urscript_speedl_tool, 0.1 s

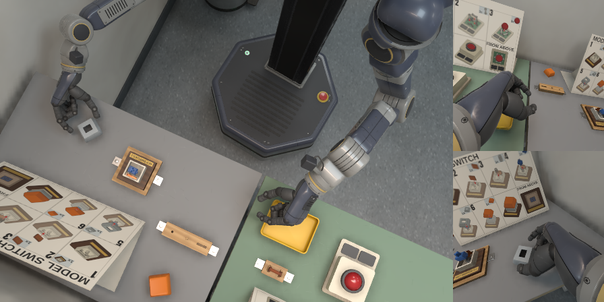R -381 1126 286, 39 64 -66, -86 0 -51, 42, tips 15 8 125, 15 85 125, 6 44 74, -10 40 66, -22 39 59. L 88 1044 55, -76 64 6, 7 0 100, 11, tips 15 -28 124, 15 -65 125, 7 -43 74, -10 -40 66, -21 -39 60. Base. Camera 1171, 0 98 18, 100 0 0

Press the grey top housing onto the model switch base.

speedl(in_tool([-0.025, -0.001, 0.068, 0.00, 0.00, 0.00]), a=5) # right
rq_move(144) # right
set_thumb([0.000, 0.000, 0.000]) # right
set_index([0.000, 0.000, 0.000]) # right
set_middle([0.000, 0.000, 0.000]) # right
set_ring([0.000, 0.000, 0.000]) # right
set_little([0.000, 0.000, 0.000]) # right
speedl(in_tool([0.000, 0.000, 0.000, 0.00, 0.00, 0.00]), a=5) # left
rq_move(227) # left
set_thumb([0.000, 0.000, 0.000]) # left
set_index([0.000, 0.000, 0.000]) # left
set_middle([0.000, 0.000, 0.000]) # left
set_ring([0.000, 0.000, 0.000]) # left
set_little([0.000, 0.000, 0.000]) # left
set_base([0.000, 0.000, 0.00])
